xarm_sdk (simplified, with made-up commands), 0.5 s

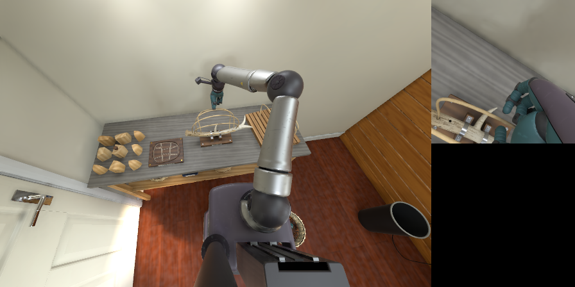R 620 167 210, -53 3 -85, 85 9 -52, 9, tips 18 29 107, 18 64 108, 6 43 71, -10 40 61, -22 40 55. Base. Head 0 60. Camera 10 154 865, 50 0 -87, 0 -100 0
arm.set_servo_cartesian([620.0, 166.9, 210.3, -148.3, -3.9, 93.5])
arm.set_gripper_position(83)
arm.move_thumb(17.7, 29.4, 106.5)
arm.move_index(18.3, 64.3, 107.6)
arm.move_middle(6.3, 43.2, 70.9)
arm.move_ring(-9.7, 39.9, 61.1)
arm.move_little(-21.5, 39.6, 55.1)
base.move(0.0, 0.0, 0.0)
head.move(0.1, 60.0)

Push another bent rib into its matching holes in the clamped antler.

arm.set_servo_cartesian([642.6, 108.3, 251.5, -152.6, -2.9, 83.0])
arm.set_gripper_position(78)
arm.move_thumb(17.8, 29.7, 106.3)
arm.move_index(18.0, 64.2, 107.6)
arm.move_middle(6.3, 43.3, 73.7)
arm.move_ring(-9.7, 39.8, 66.1)
arm.move_little(-21.5, 38.9, 59.3)
base.move(-0.1, 0.0, 0.0)
